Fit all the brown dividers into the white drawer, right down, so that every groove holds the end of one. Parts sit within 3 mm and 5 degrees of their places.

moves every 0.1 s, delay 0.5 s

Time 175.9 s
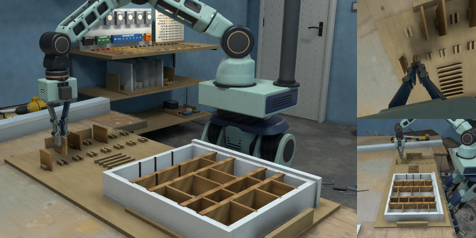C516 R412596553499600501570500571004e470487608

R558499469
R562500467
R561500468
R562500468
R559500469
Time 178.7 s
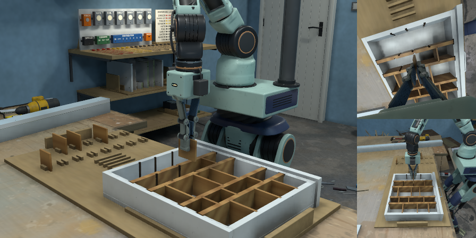C516 R505587506499600500570500571004e501465576

R500505500
R501502500
hold
R500500500
R499501499
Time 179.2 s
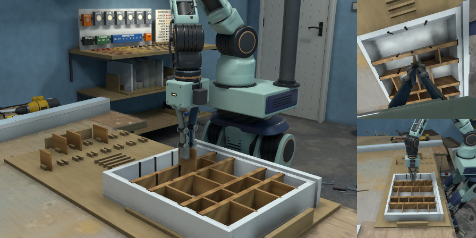C516 R505593506500600501569500572004e499467573

R499501500
R500501501
R500500501
R499500499
R499501499
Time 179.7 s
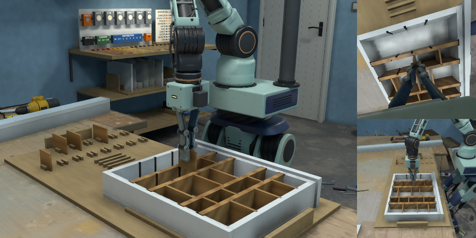C516 R505595506500600501569500572004e499468572

R501501500
hold
hold
hold
R500505500
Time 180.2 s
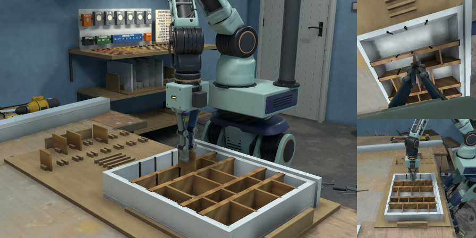C516 R505595506500600501569499572004e499468572

R500510500
R500516500
R500520500e493511491
R500520500e493511491
R500517500e496509492
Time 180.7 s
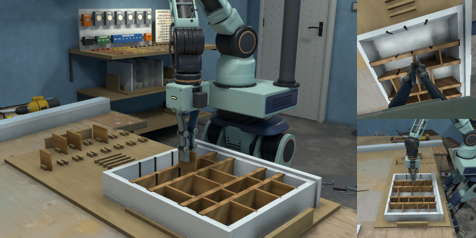C516 R505595506500600500569500572004e499468572

R500513500
R500510500
R500505500
R500503500
hold
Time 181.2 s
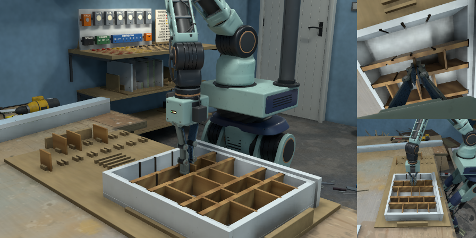C516 R505605506500600501569499572004e496474567

R500503500
hold
hold
R500500500
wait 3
R500500500500500500518
hold
